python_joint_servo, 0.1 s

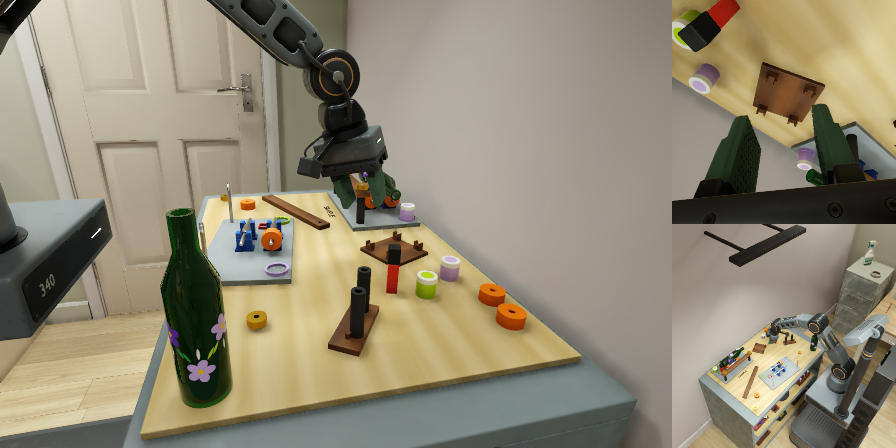R joints -2 37 92 1 34 128, 618 19 138, 30 2 -95, -76 60 -23, 44. Torso joints 411. Base. Camera 444 -528 317, 21 90 -37, 97 -22 1
arm.servo_j([-0.032, 0.645, 1.603, 0.014, 0.587, 2.238])
arm.gripper.move(0.044)
torso.move(0.411)
base.move(0.000, 0.000, 0.000)

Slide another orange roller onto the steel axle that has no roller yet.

arm.servo_j([0.069, 0.718, 1.530, 0.282, 0.503, 2.025])
